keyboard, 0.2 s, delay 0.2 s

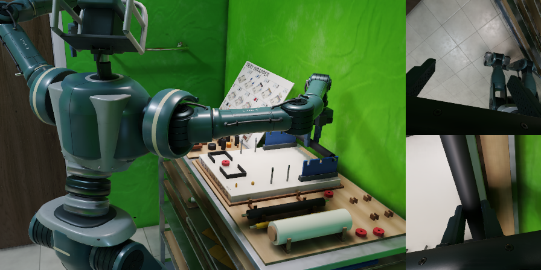R 387 533 1281, 0 100 0, 95 0 33, 25. L -447 312 1570, 0 100 0, 86 0 -51, 110. Base. Camera 640, 1 37 93, 100 -3 0

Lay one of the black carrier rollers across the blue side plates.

R> a1 f2 x11
